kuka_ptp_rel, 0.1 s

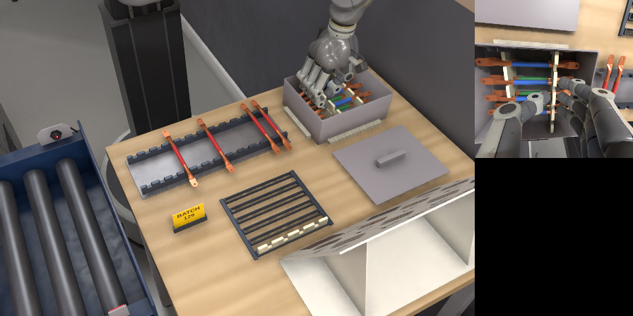R joints -37 44 -5 104 -13 42 114, 517 261 919, 0 -11 -99, -2 -99 11, 12, tips 0 -19 175, 30 17 178, 0 17 178, -30 17 178. Torso joints 863. Base. Camera 1222 -352 1714, -58 30 -75, 47 88 -1

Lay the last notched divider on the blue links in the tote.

PTP_REL {A1 0.44, A2 -0.67, A3 0.60, A4 0.08, A5 -0.89, A6 0.67, A7 0.35}
GRIP(12.6)
